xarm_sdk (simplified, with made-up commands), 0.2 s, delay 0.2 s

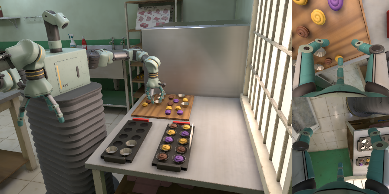R 331 -320 279, 0 0 -100, 37 93 0, 142, tips 0 -82 147, 71 41 147, -71 41 147. L 363 421 88, 0 0 -100, 30 -95 0, 65, tips 0 41 147, 35 -20 147, -35 -20 147. Base. Camera 1075 -744 623, -52 78 -35, 84 54 -5
right.set_servo_cartesian([331.3, -320.4, 278.9, -179.9, -0.2, 158.5])
right.set_gripper_position(850)
right.move_thumb(0.0, -81.8, 146.7)
right.move_index(70.7, 40.8, 146.7)
right.move_middle(-70.7, 40.8, 146.7)
left.set_servo_cartesian([362.6, 421.1, 88.1, 179.8, 0.1, 17.3])
left.set_gripper_position(392)
left.move_thumb(0.0, 40.9, 146.5)
left.move_index(35.4, -20.2, 146.6)
left.move_middle(-35.2, -20.2, 146.5)
base.move(0.0, 0.0, 0.0)

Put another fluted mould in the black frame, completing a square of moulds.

right.set_servo_cartesian([331.1, -320.1, 279.1, -179.9, -0.2, 158.5])
left.set_servo_cartesian([338.2, 509.4, 80.4, 179.9, -0.1, 24.7])
left.set_gripper_position(394)
left.move_thumb(0.0, 41.4, 146.5)
left.move_index(35.4, -20.1, 146.7)
left.move_middle(-35.3, -20.9, 146.6)
base.move(0.1, 0.0, 0.0)
